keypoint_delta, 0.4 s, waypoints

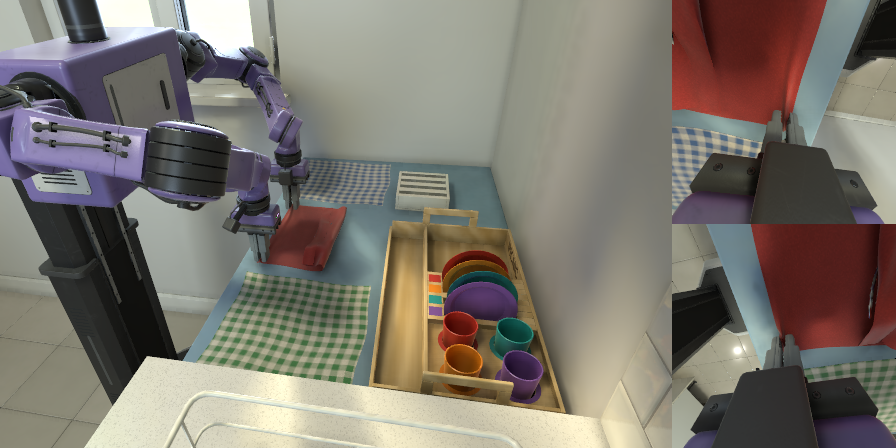R -181 571 774, 0 100 0, 98 0 -18, 7. L -131 571 1004, 0 100 -1, -98 0 18, 11. Base. Camera 1405, -1 54 84, 100 2 0

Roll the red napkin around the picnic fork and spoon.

R501501500505500500496500501 L501501500505500499496500501 B500500500
